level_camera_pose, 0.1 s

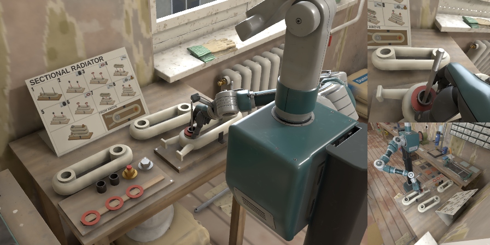R 20 871 1156, -44 90 -5, -12 0 99, 38, tips 16 5 124, 15 72 126, 7 44 66, -10 42 59, -22 40 54. Base. Camera 941, -1 59 81, 100 1 0
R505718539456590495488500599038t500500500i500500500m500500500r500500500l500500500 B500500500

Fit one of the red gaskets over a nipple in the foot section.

R505718539456590495488500599035l501500501
